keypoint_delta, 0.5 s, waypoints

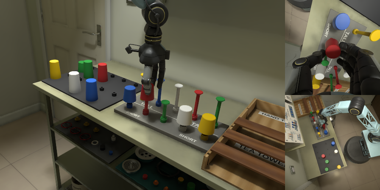R 53 384 868, 2 100 7, 30 -7 95, 41, tips 0 -32 176, 30 28 178, 0 32 178, -30 27 177. Camera 540, 3 44 90, 100 -6 0

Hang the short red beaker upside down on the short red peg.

R500539500504499515495502487t500501500i500499500m500498500r500500500
